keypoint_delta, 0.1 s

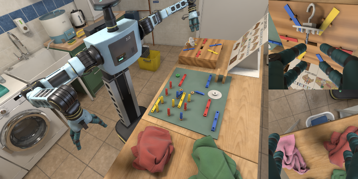R -292 517 324, 0 100 0, 73 0 69, 112, tips 19 -66 131, 19 66 131, -19 66 131, -19 -66 131. L 401 569 1224, 9 89 -45, 51 35 79, 22, tips 19 19 131, 19 -19 131, -19 -19 131, -19 19 131. Base. Camera 776, -13 68 72, 98 19 0

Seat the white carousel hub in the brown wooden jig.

R500500500 L507496482509501508474515525i500499500m500500500r500500500
